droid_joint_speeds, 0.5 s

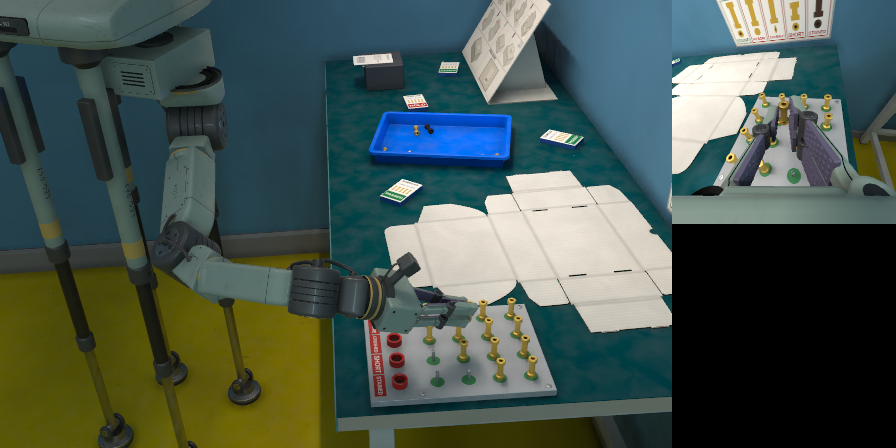R joints 67 72 -56 61 -67 72 -49, 876 -293 106, 68 61 -40, 61 -78 -16, 13. Torso joints 534. Base. Camera 1121 -1182 839, -38 76 -53, 91 41 -7

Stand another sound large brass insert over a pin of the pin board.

[-0.09, -0.05, 0.11, -0.38, 0.02, -0.07, -0.56, 0.93, 0.000, 0.000, 0.000, 0.000]
